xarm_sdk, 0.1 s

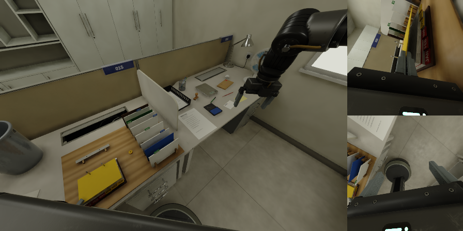R 569 -285 428, 0 0 -100, 0 -100 0, 110. L 158 472 65, 97 -24 -7, -10 -10 -99, 1. Base. Camera 130 10 776, 69 8 -72, 12 -99 0
right.set_servo_cartesian([568.7, -285.3, 428.2, 180.0, 0.0, 0.0])
right.set_gripper_position(850)
left.set_servo_cartesian([157.5, 472.4, 65.4, -94.0, -6.7, -103.5])
left.set_gripper_position(10)
base.move(0.0, 0.0, 0.0)

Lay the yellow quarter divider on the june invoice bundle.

right.set_servo_cartesian([568.5, -285.5, 428.4, 180.0, 0.0, 0.0])
left.set_servo_cartesian([157.6, 472.5, 65.4, -94.0, -6.6, -103.6])
left.set_gripper_position(126)
